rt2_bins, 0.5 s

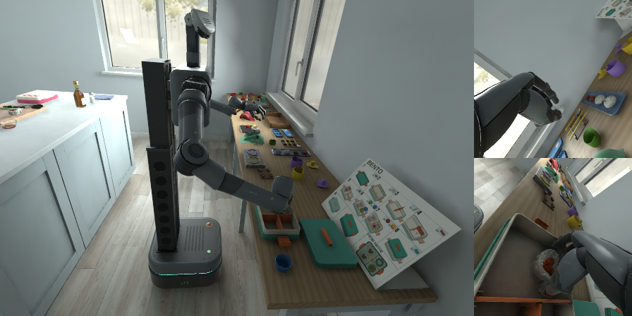R 456 -363 32, 21 1 -98, 35 93 8, 49, tips 16 2 123, 28 91 125, 6 44 74, -13 40 66. L 488 381 205, 67 -1 -74, -67 43 -61, 13, tips 17 -32 124, 25 -62 124, 6 -62 124, -13 -40 66. Base. Camera 124 -1113 669, 13 88 -46, 99 -10 8

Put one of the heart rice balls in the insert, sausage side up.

0 128 128 137 128 128 128 124 128 128 128 128 128 128 128 128 128 128 128 128 128 128 128 128 128 128 220 128 128 128 128 128 128 128 128 128 128 128 128 128 128 128
